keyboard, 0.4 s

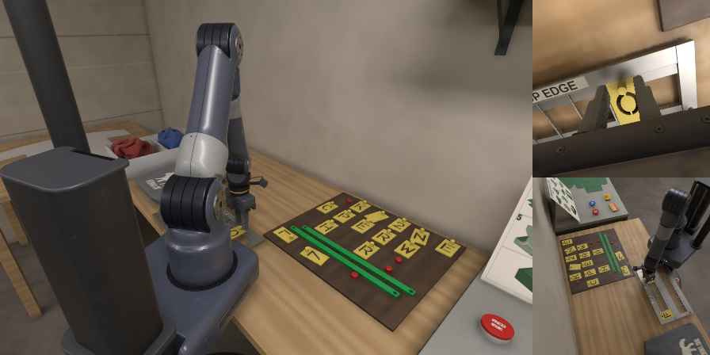R -91 585 830, 0 100 0, 63 0 -78, 32. Base. Camera 625, -1 45 89, 100 1 0

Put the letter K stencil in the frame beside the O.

> d62 r34 w21 i1 l1
